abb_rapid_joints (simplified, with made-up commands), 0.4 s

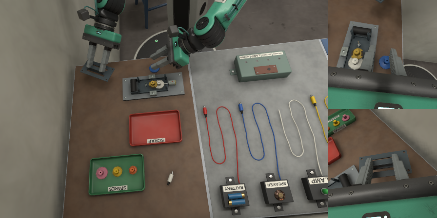R joints -1 9 -49 85 -47 -41 -111, 485 -4 95, 82 14 -56, 16 -99 -1, 39. L joints -25 10 -5 95 68 -44 96, 360 146 73, 48 -66 -58, -81 -58 -1, 30. Torso joints 931. Base. Camera 679 434 691, -28 -25 -93, -54 84 -7
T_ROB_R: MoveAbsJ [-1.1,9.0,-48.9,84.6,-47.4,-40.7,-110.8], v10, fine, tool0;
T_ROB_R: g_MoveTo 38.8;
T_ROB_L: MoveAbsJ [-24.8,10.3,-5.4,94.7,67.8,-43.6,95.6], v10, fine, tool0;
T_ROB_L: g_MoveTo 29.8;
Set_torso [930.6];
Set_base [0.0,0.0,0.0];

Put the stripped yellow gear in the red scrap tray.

T_ROB_R: MoveAbsJ [-1.2,9.0,-48.9,84.7,-47.4,-40.7,-110.8], v10, fine, tool0;
T_ROB_R: g_MoveTo 29.1;
T_ROB_L: MoveAbsJ [-21.7,9.6,-2.0,93.4,66.2,-42.2,101.1], v150, fine, tool0;
T_ROB_L: g_MoveTo 33.8;
